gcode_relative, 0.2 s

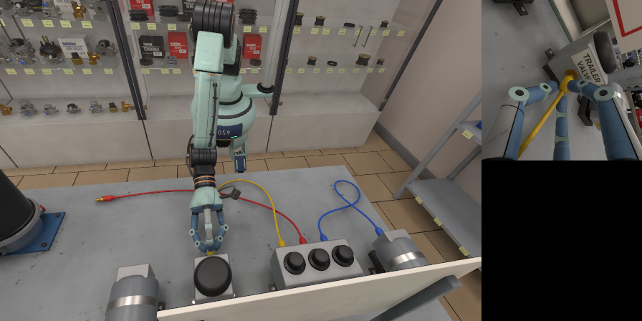R 664 -126 910, 91 1 -41, 21 -88 43, 19, tips 0 -16 147, 16 9 147, -15 9 147. Base. Camera 953 -137 1480, -71 17 -68, 17 98 7

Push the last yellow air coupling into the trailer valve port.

G91 G1 X0.0 Y0.0 Z0.0 A0.0 B0.0 C0.0 S11.5
M100 (thumb) 0.0 3.7 -1.1
M100 (middle) 2.0 -1.2 -1.0
